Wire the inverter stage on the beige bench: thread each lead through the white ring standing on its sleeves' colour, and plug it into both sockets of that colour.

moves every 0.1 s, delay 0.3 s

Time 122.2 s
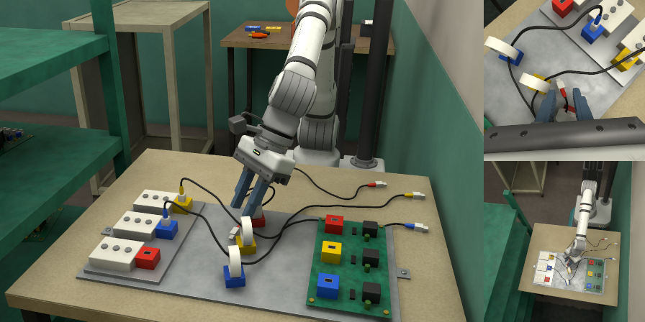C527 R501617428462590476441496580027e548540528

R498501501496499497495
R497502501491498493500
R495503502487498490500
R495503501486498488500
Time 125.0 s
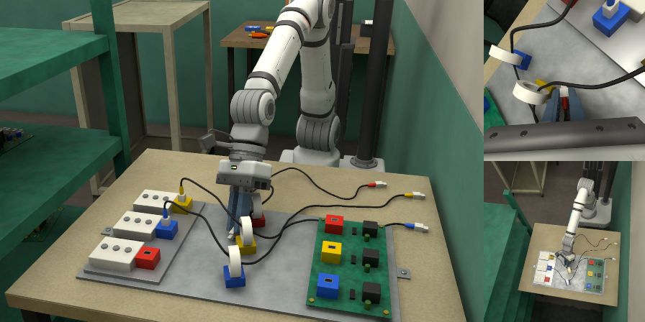C527 R498625424485584448441534573013e543539532

R500477507497516490500
R500477504497516490500
R499476501496516490500
R499476498496516489500
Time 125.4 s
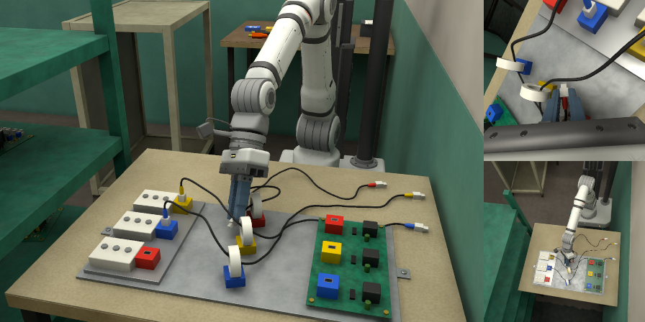C527 R498619427485584448457542580013e545538536

R498477494496516489500
R497478492497516489500
R495480490497516490500
R494481488496516490500
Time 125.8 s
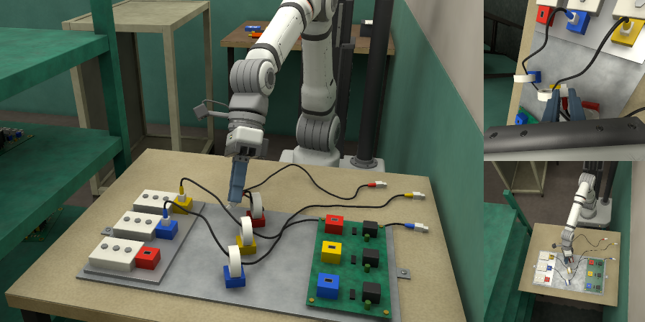C527 R498609427485583447487552585013e546537540

R493483486496515490500
R492485485496515489500
R490487484496516489500
R489489483496516490500
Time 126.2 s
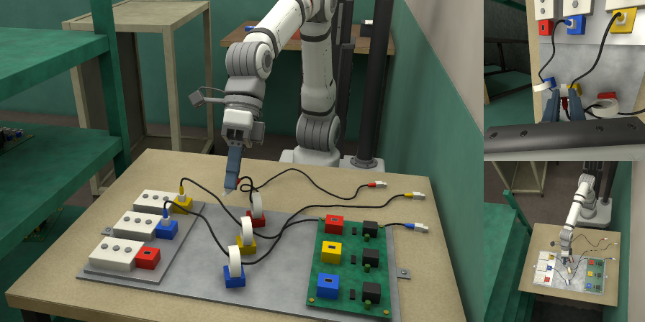C527 R496601424485583446511555582013e545537538

R487491482496516490500
R486492483496516489500
R485495483496516489500
R484498484496516490500
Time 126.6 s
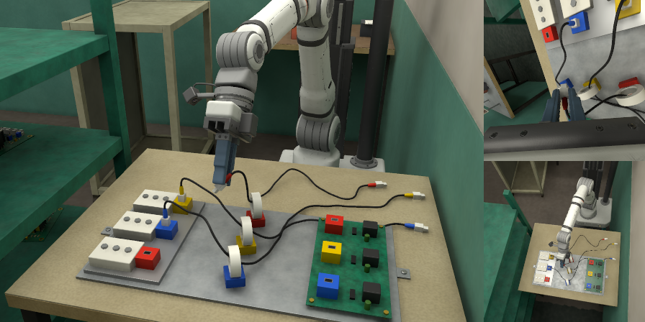C527 R492596417485582445537556574013e542539532

R483501484497515490500
R482503486497515489500
R481505487496516489500
R481506489496516489500
